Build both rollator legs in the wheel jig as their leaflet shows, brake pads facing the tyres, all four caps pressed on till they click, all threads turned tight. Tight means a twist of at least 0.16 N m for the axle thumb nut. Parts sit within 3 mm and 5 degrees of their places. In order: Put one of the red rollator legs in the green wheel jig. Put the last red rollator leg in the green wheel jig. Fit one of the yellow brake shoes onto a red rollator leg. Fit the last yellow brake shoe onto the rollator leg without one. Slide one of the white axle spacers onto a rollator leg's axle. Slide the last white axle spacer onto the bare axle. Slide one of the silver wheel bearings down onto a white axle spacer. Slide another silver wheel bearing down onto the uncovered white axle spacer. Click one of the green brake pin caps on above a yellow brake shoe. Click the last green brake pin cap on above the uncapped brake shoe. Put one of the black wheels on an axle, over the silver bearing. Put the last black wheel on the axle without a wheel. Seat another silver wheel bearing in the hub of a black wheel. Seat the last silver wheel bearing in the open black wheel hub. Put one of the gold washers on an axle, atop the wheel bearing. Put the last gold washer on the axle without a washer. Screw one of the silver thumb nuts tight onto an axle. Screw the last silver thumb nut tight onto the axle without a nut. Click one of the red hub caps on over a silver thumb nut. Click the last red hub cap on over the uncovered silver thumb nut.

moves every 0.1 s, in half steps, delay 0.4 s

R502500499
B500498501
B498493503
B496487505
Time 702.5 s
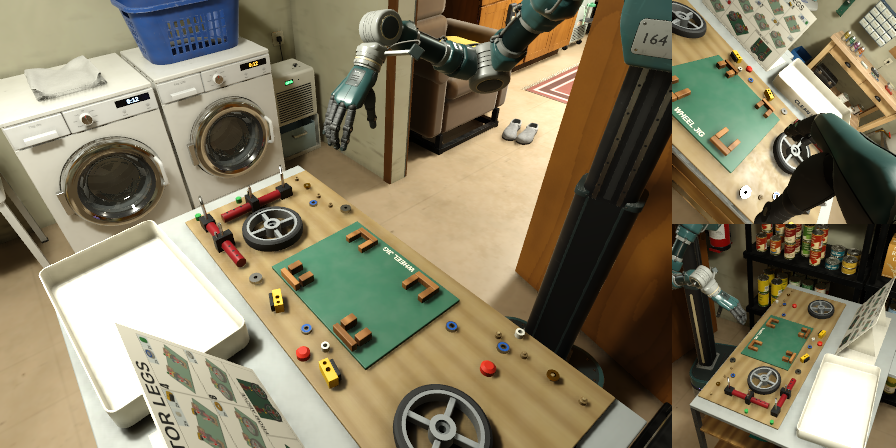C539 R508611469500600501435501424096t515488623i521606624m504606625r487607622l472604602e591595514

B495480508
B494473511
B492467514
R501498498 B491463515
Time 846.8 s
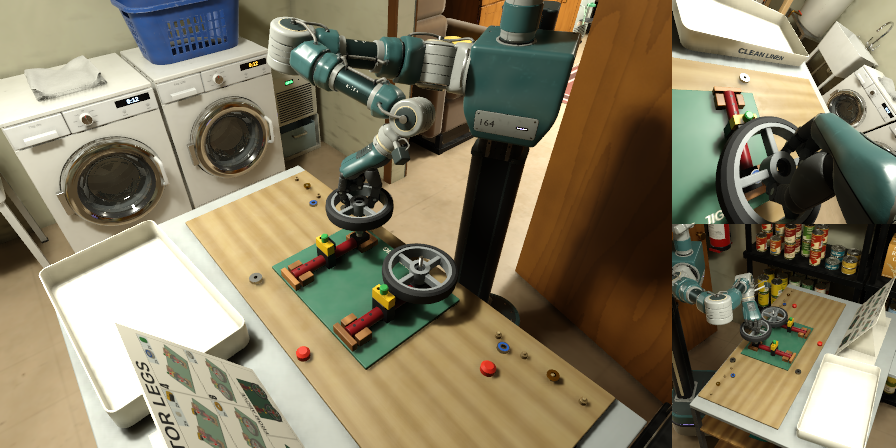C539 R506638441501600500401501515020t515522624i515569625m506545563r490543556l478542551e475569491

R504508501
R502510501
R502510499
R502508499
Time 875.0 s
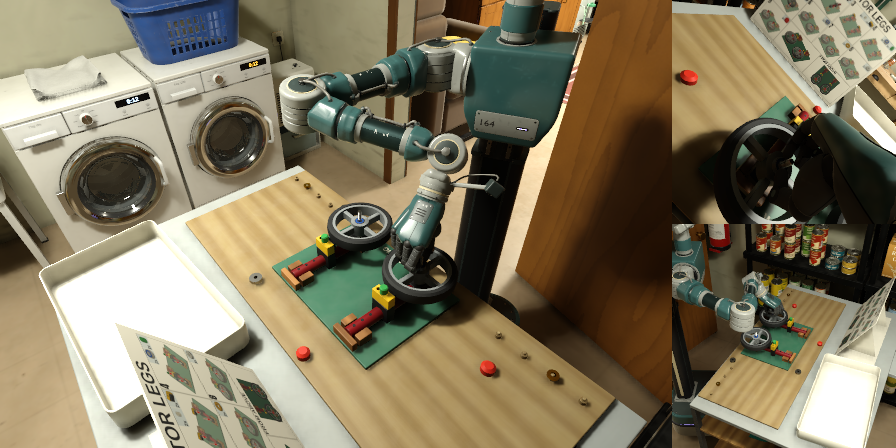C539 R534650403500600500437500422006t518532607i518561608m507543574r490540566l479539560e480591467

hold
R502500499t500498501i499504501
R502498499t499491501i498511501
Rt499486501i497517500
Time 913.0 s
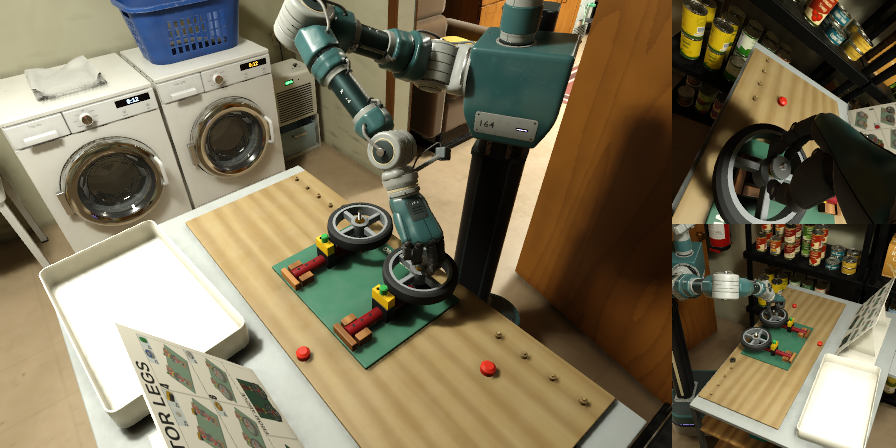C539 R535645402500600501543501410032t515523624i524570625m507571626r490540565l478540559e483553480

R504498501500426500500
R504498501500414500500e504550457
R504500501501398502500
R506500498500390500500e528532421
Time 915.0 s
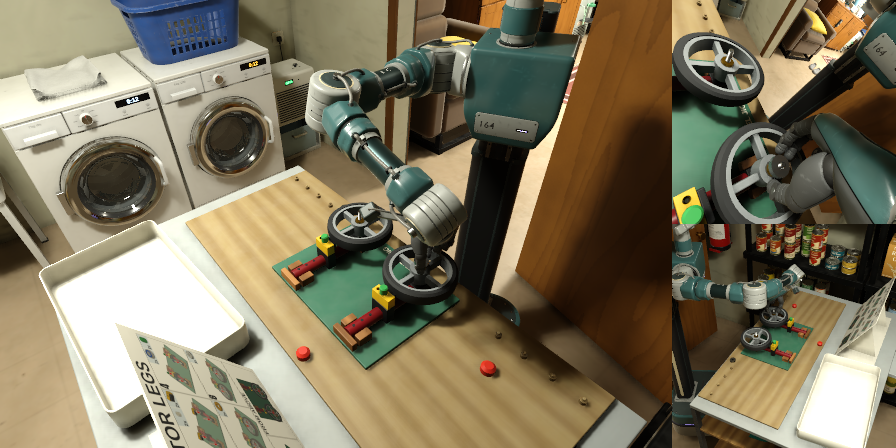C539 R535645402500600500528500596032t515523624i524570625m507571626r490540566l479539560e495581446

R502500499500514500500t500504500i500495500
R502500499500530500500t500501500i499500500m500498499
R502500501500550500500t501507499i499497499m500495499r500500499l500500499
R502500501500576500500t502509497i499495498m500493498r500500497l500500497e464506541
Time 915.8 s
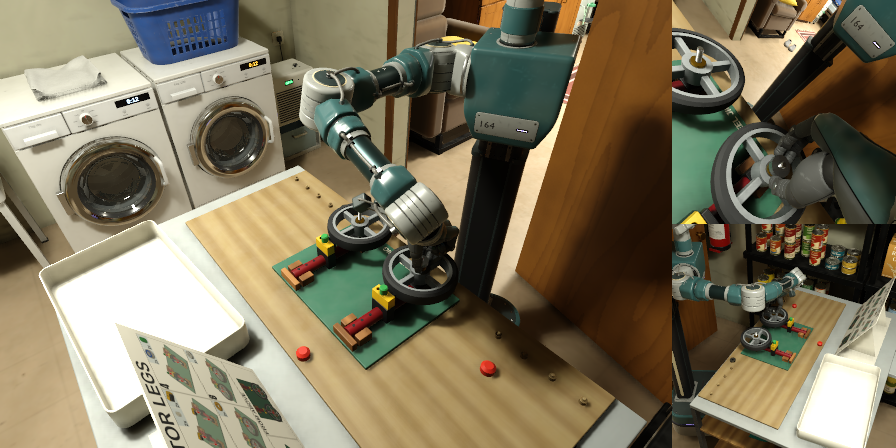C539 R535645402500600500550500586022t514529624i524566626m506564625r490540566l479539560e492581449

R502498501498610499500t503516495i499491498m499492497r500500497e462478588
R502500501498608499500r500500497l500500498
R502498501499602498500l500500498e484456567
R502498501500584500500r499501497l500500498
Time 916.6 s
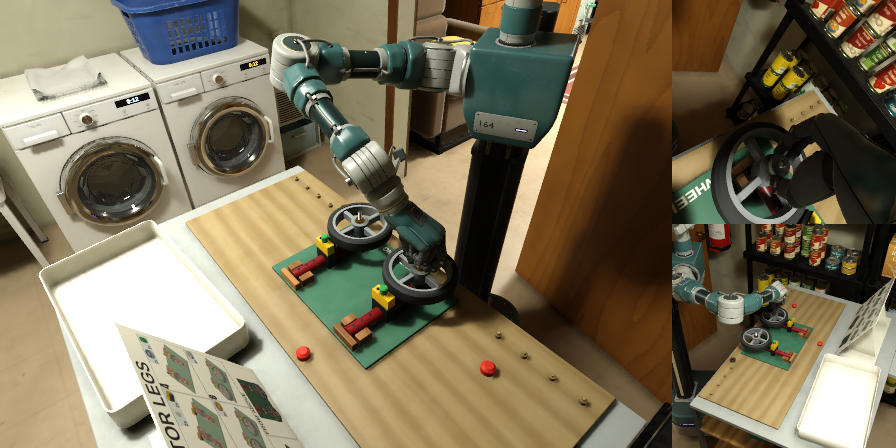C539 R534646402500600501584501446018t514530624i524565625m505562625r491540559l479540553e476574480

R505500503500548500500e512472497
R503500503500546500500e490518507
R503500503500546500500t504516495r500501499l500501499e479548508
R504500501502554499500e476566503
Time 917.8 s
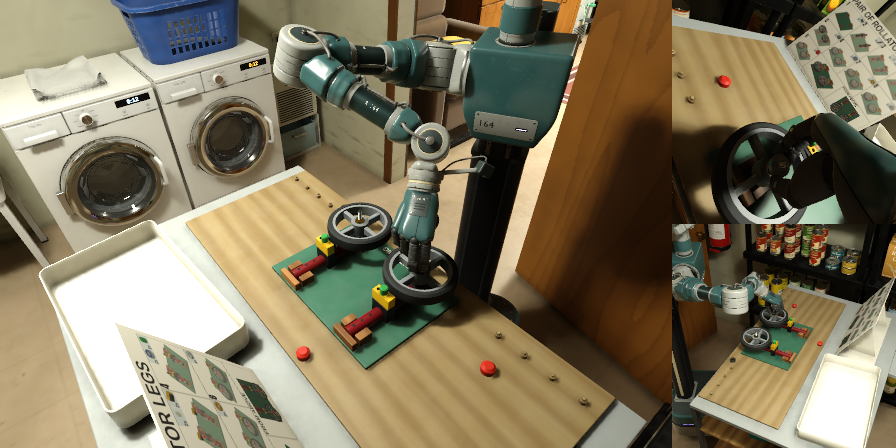C539 R534646402501600500457501410018t514530624i524565625m505562625r490542556l478542551e480568473

R502500501502596501500e555488443
R502498499502576501500e553468458
R502498501502544499500
R502498501502516499500
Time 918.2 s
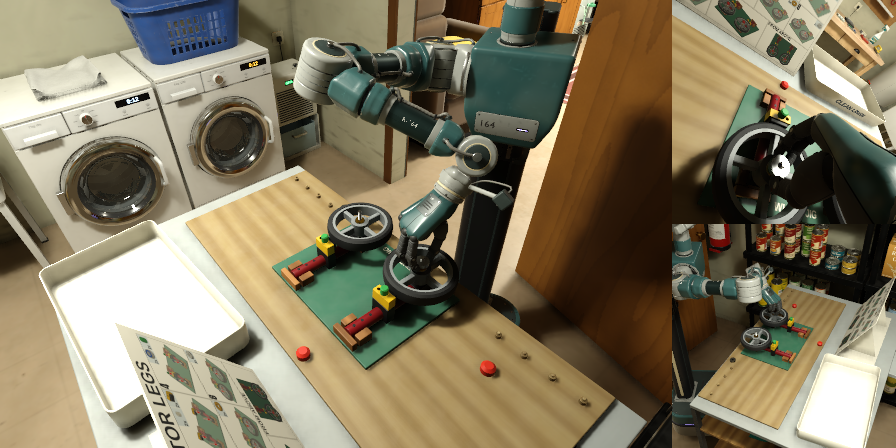C539 R535645402500600499409500460018t514529624i524564625m505562625r490542556l478542551e491569454

R501500502502504499500t505517495r500501500
hold
R502498499
R502500499500500500500
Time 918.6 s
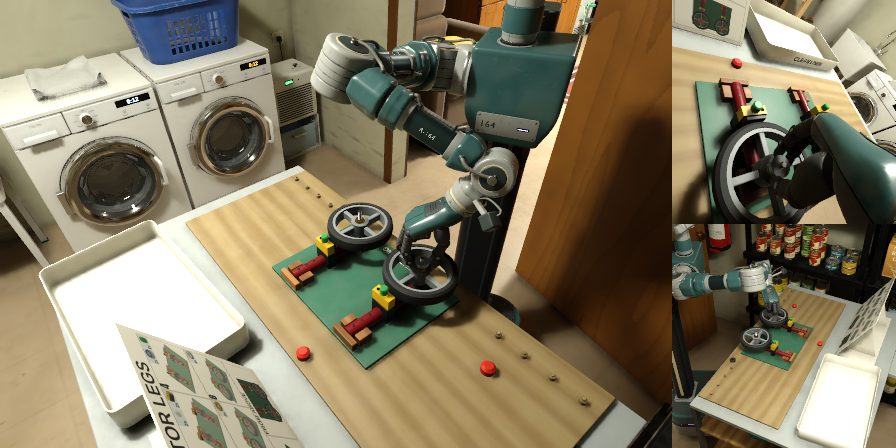C539 R535646402500600500401500513018t514530624i524564625m505562625r490542556l478542551e500566445

hold
R502500501
hold
Rt505514496i499494498m500496498
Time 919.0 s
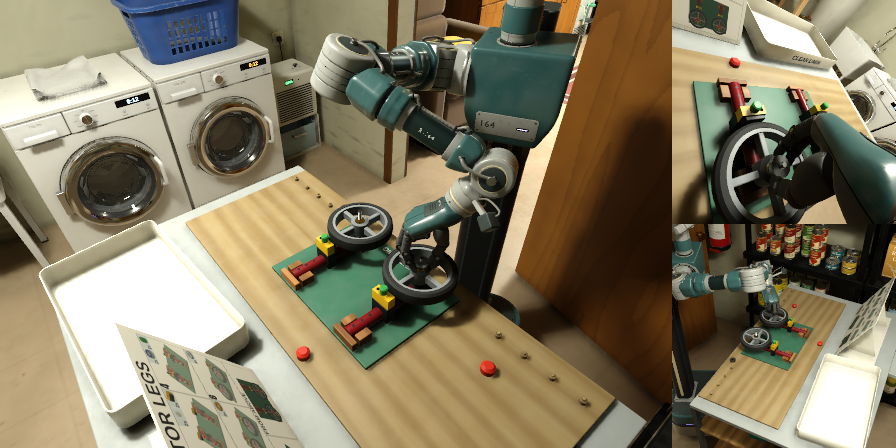C539 R534646402500600500401500514018t514529624i524564625m505562625r490543556l478542551e501566445

R502498499502496499500t502505499i499498499m500498499
R502498499502492499500t500499500i500501500m500501500
R502498499502482499500t500499500i500501500m500501500
R502498499502468499500t500499500i500502500m500502500
R501500502502438499500t500498500i500502500m500502500e477486529
R501500504502408499500t500496500i500504500m500506500r500499501l500500501
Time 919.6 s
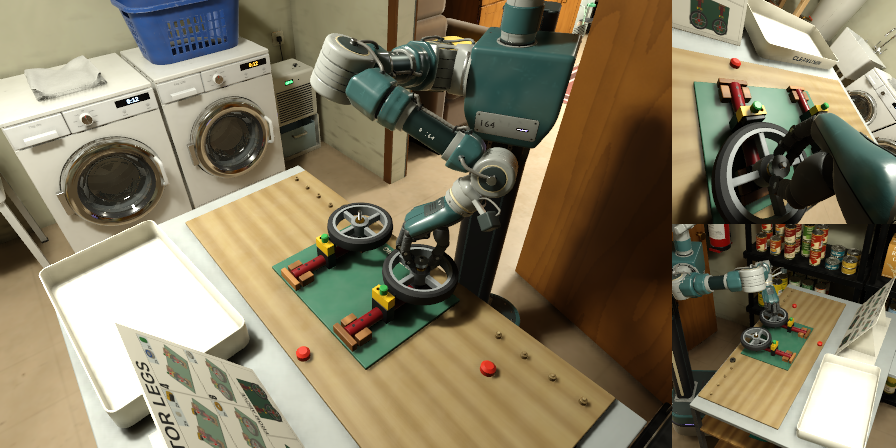C539 R534646402500600499401500513019t514529624i524564625m505562625r490543556l478542551e500566445

R503498503501394502500t501495500m501507500r500498504l500498504e450484566
R503498503500390500500i500503500m501505500r500499503l500499503
R502498501500390500500t501499500r500498506l500499504e443498591
R501500502500390500500r500499504
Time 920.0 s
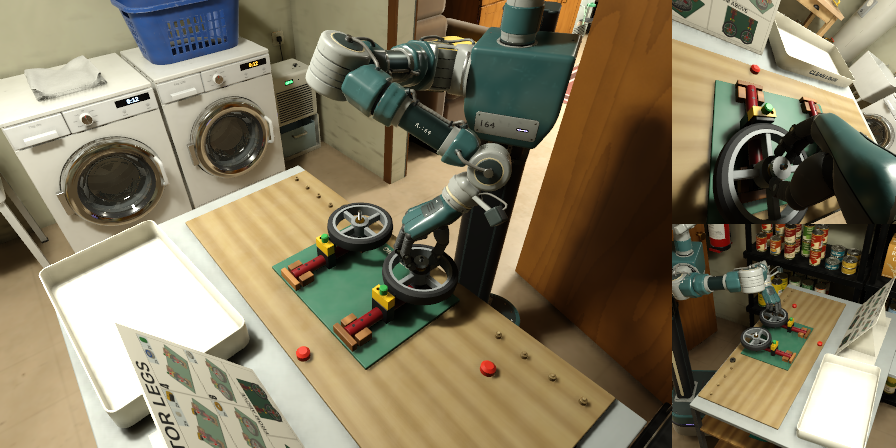C539 R534646402500600500401500486024t514527624i524566625m505565625r490543556l478542551e498564448

R502500501500394500500l501498504e454504594
R502500499500398500500r500500502l501498503
R502498499499412498500r500500502l501499503e483490557
R502498499499428498500r500500502e500470531
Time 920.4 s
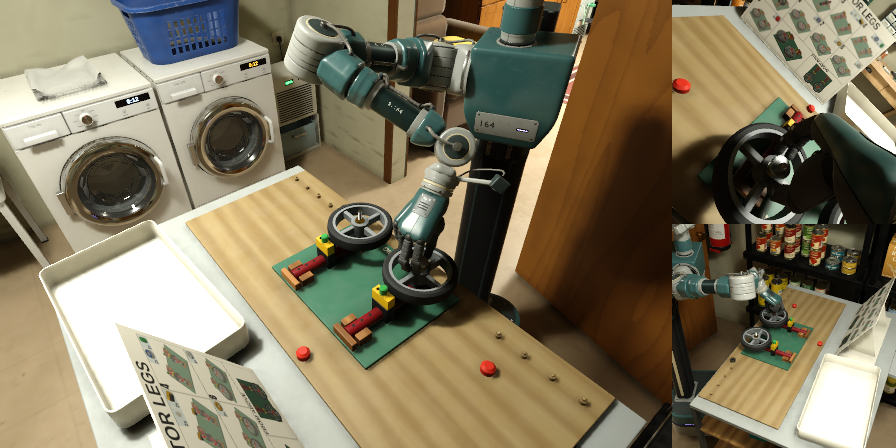C539 R534646402500600501433501426033t514522624i524570625m506571625r490542559l478541554e487562464

R502498499499438498500r500500502
R501498498499446498500l500500501
R501498496498452499500e493512506
R501500498498452501500e473556514
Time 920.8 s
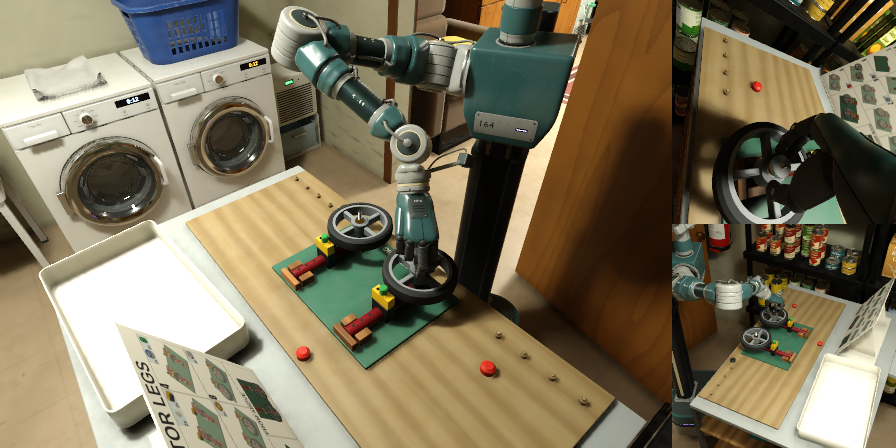C539 R534646402499600501503501400033t515523624i524570625m506571625r490540563l479539558e480561480

R501502502500450500500
R503500503500444500500
R504498501500434500500
R504498501500426500500
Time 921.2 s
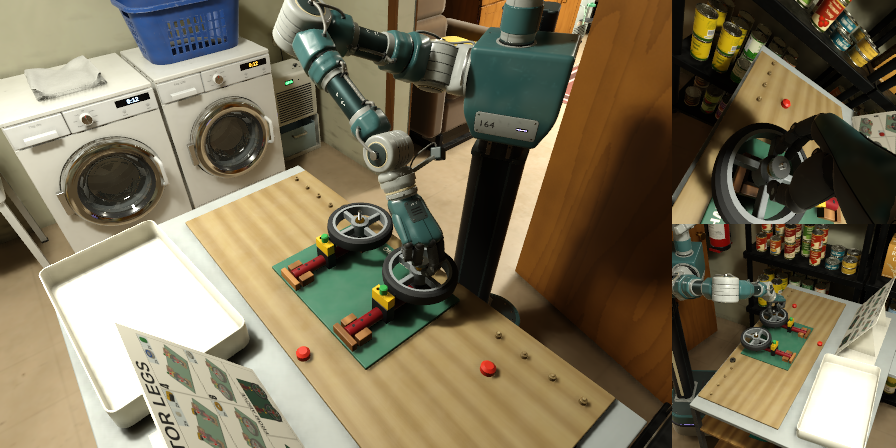C539 R534646402500600501549501413033t515523624i524570625m506571625r490540566l479539559e481557481

R504500501500414500500e504552457
R504500501500400500500
R504500499500390500500e530530417
R504500499500388500500
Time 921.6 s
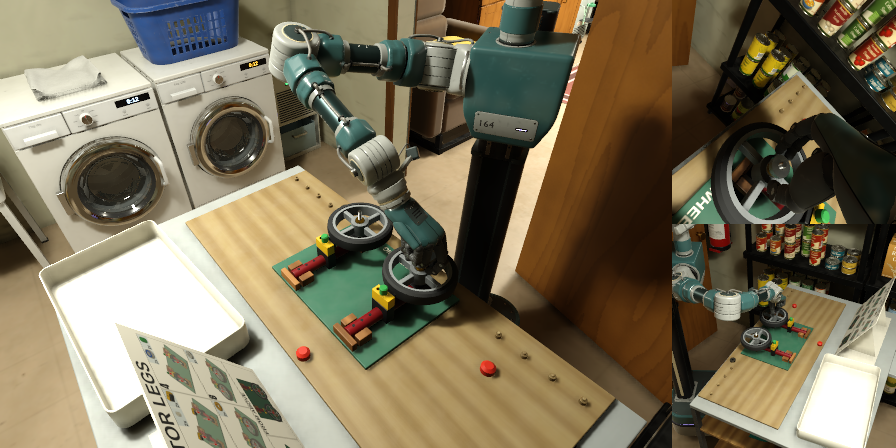C539 R534646402500600500580501440033t515523624i524570625m506571625r490540566l479539559e476571482

R504500501501390502500e548508412
R505500503501390502500
R502498501501396502500e553500425
R502500501501406504500
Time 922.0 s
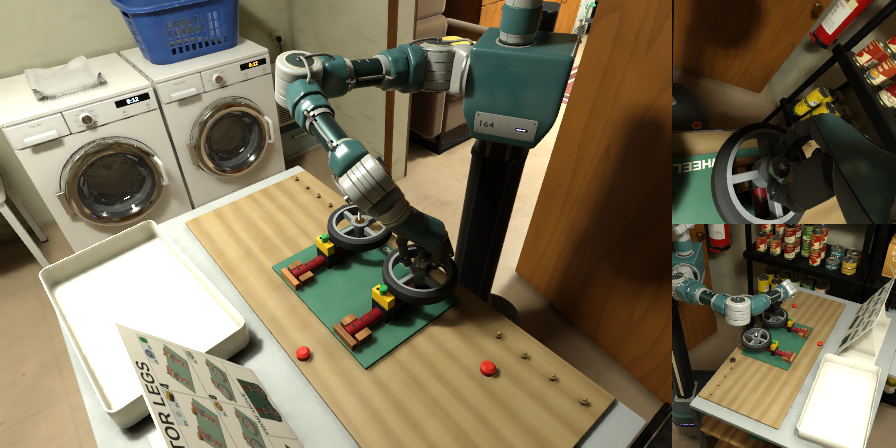C539 R534645402500600500600500495033t515523624i524570625m506571625r490540566l479539559e479580470

R502500501499424504500
R502500499499442504500e529496469
R500500500501464502500
R502500501501486502500
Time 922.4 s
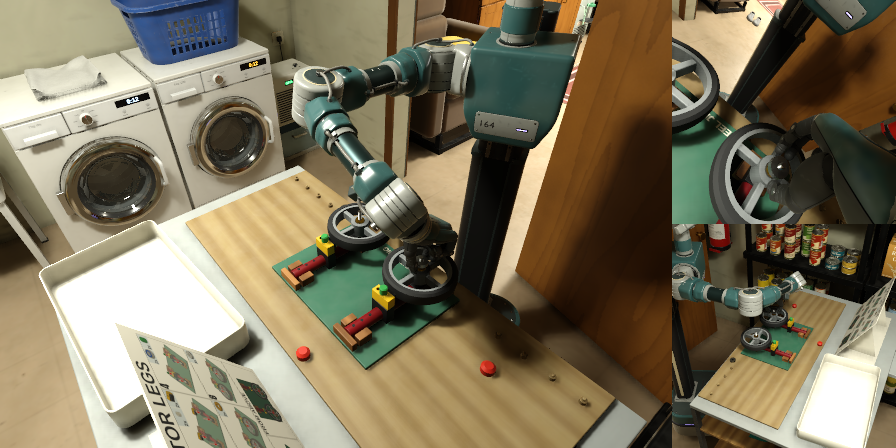C539 R535645402502600500566499575033t515523624i524570625m506571625r490540566l479539559e489582453

hold
hold
Rt500501500i500499500m500499500
R502500499498502501500t500504500i500496500m500496500
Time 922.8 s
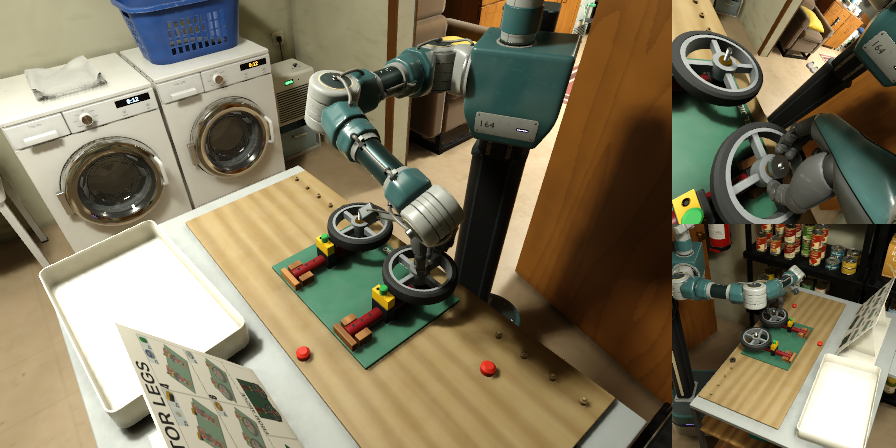C539 R535645402501600501528499596033t515523624i524570625m506571625r490540566l479539559e495582446

R502500499498504501500
R501498502500506500500t500504500i500496500m500496500
R502498501500510500500t500504500i500496500m500496500
R502500501500514500500i500496500m500496500
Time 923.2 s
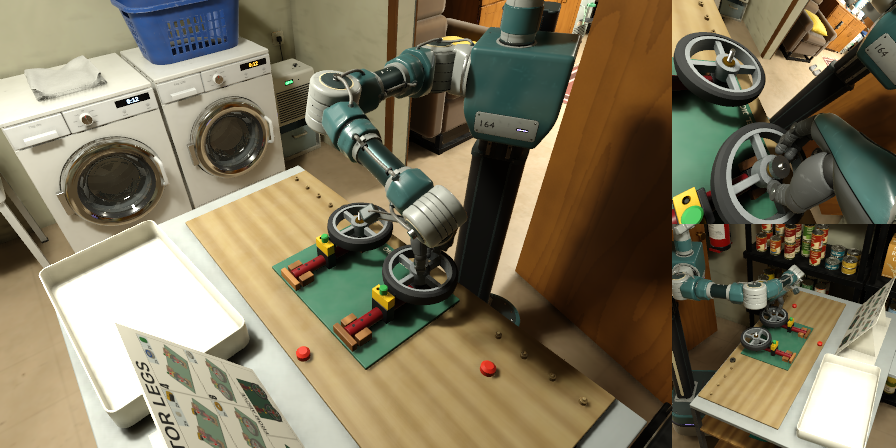C539 R534646402500600501527499596033t515523624i524570625m506571625r490540566l479539559e495582446

R502500501500530500500t500499500i500501500m500496500e489500512
R502500501500548500500t501503500i500499500m500499500
R502500499500576500500t502511497i499496498m500496498r500500498l500500498e467504538
R502500499500598500500t502517495i499491497m500493496r500500497l501500497
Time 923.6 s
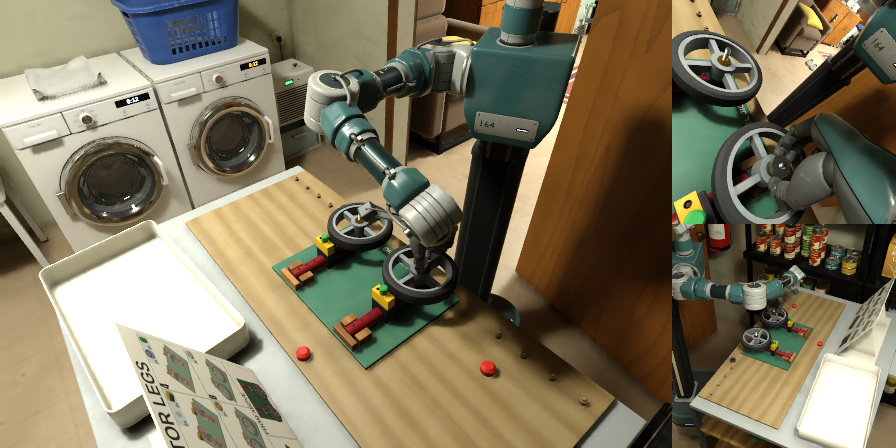C539 R534646402500600500532500595024t515527624i524566625m506566625r490540566l479539559e495582447

R500498500500608500500t502518494i498490497m500492496e448498575
R501498502498610501500t502516495m499491497r500500497l501501497
R502498501498610501500r500500497e454486588
R502498501498610499500l500500498
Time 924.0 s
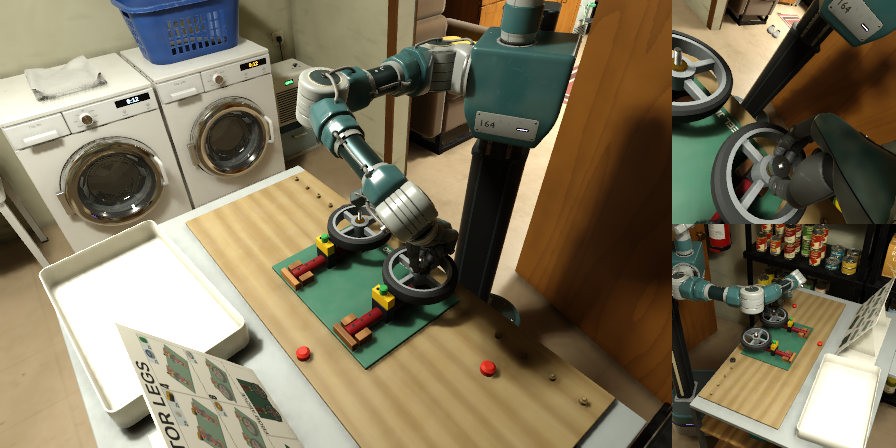C539 R534646402500600500570500572021t515529624i524565625m506564625r490540565l478539559e490582452

R502498499498608499500m500492497r500500497l500500498e471472581
R502498499498602499500e484454567
R502498499498584501500i499490497r500501497l500501498e497438542
R502498499498566501500
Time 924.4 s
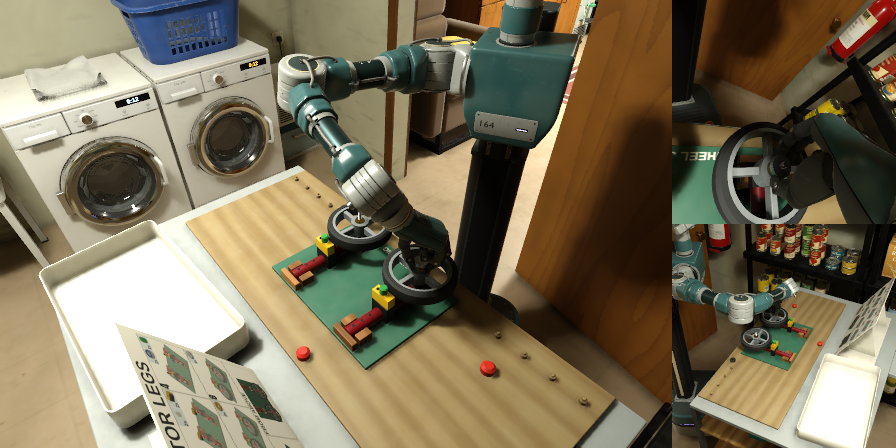C539 R534646402499600501600501500019t514530624i524565625m505563625r490540561l479540555e480581468

R502498499500556500500e515436508
R502498501500552500500m500493497r499501498l500501499
R502498501500550500500e526438495
R503498503500548500500e511474501
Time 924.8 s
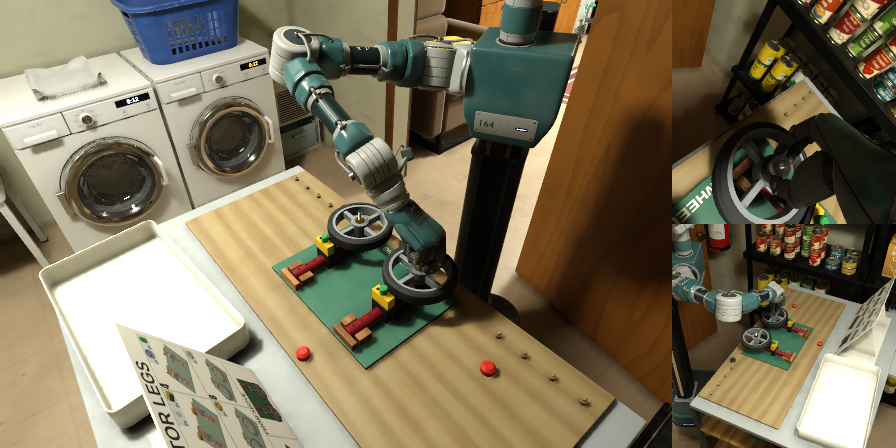C539 R534646402499600501578501437019t514530624i524565625m506563625r491541558l479540553e476571481

R503498503500546500500e490518509
R502498501500548500500e479546508
R504500501500554500500e478562502
R502500501500574500500e487562483
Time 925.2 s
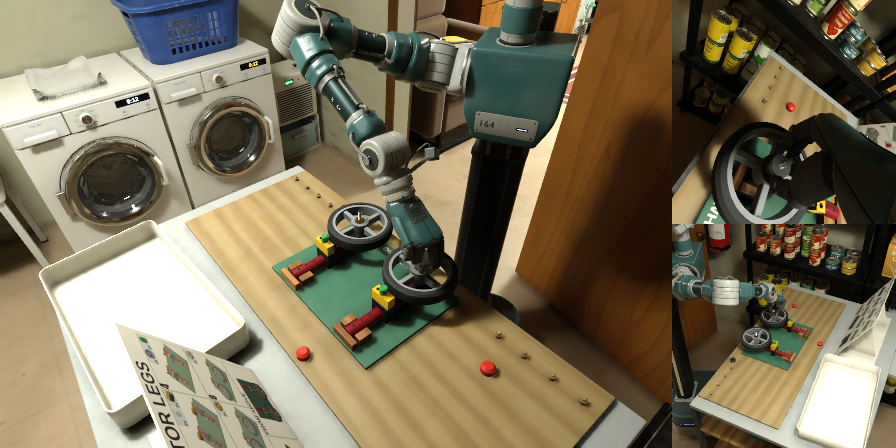C539 R534646402500600501549501413019t514530624i525564625m506563625r490542556l478541552e481557481

R502498501500592500500
R504498499499604502500
R504498499499608502500e542498405
R504498499500610500500
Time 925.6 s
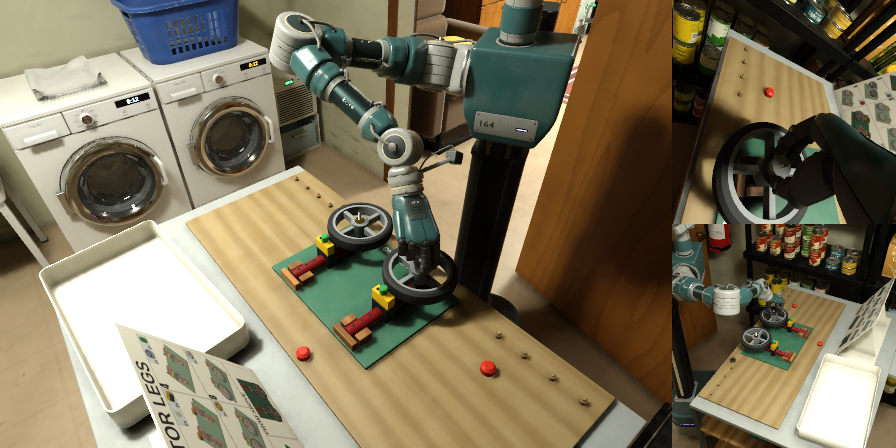C539 R534646402500600501513501401019t514530624i525564625m506563625r490542556l478541552e478565482

R502498499500612500500e556504405
R502498501502612501500
R502498501502606501500t504517495m500494498r500501499l500501499e558502425
R502498501502578501500e548486449
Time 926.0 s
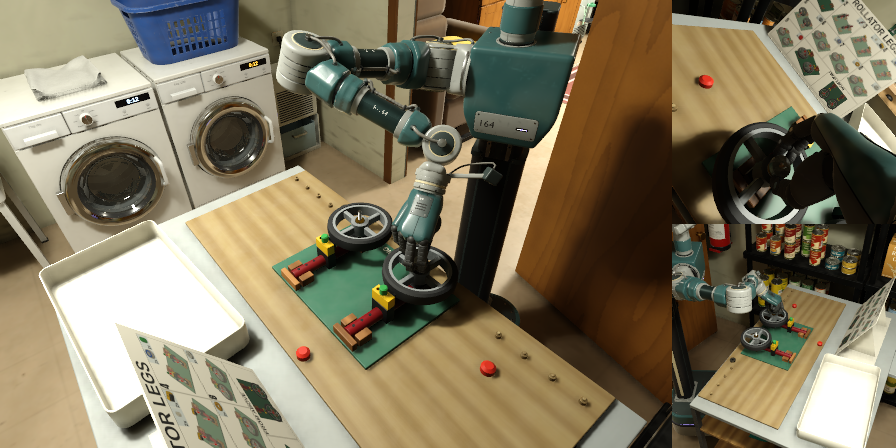C539 R534646402500600500441500419019t514530624i525564625m506563625r490542556l478541552e482570468

R502498501501550502500e533482470
R502498501500542500500e528478480
R502498501502542499500e524478483
R502498499502528499500
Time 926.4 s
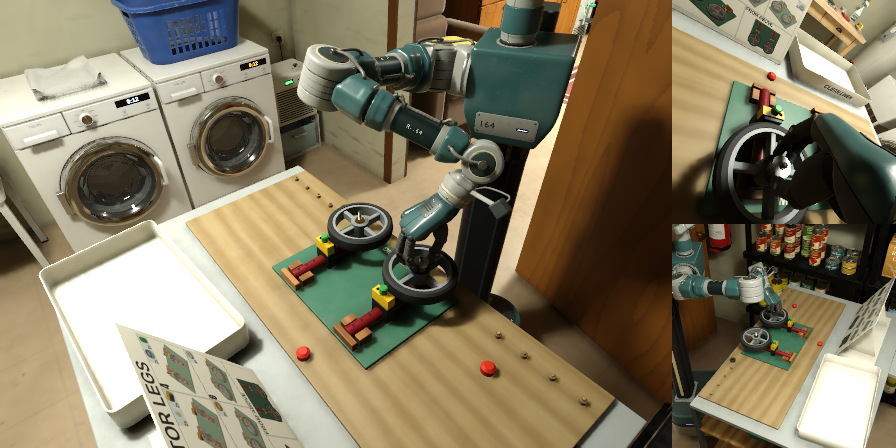C539 R534646402500600500403500476019t513529624i525563625m506563624r490542556l478542551e493571451

hold
R502498501500502500500
hold
hold
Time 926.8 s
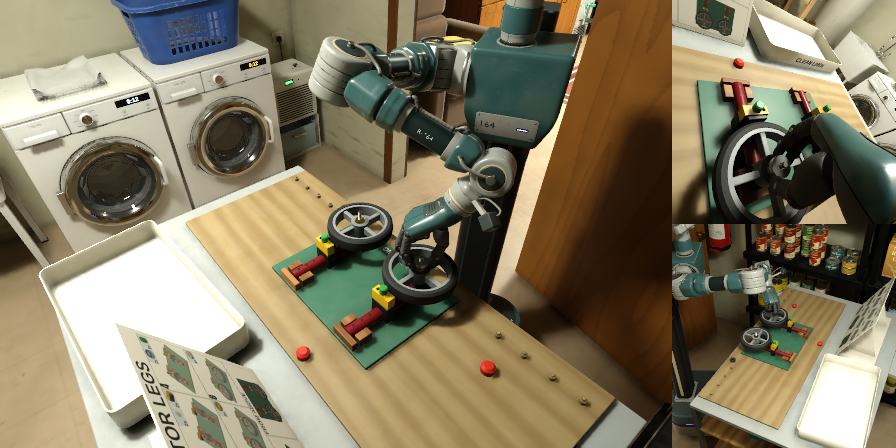C539 R534646402500600500401500510019t514529624i525564625m506563625r490543555l478542551e500567445

R503496503500496500500t503513496i498493498m500496498
R501496504500490500500t501504499i499498499m500498499
R501496504500478500500t500499500i500501500m500501500
R503496503500464500500t500499500m500501500
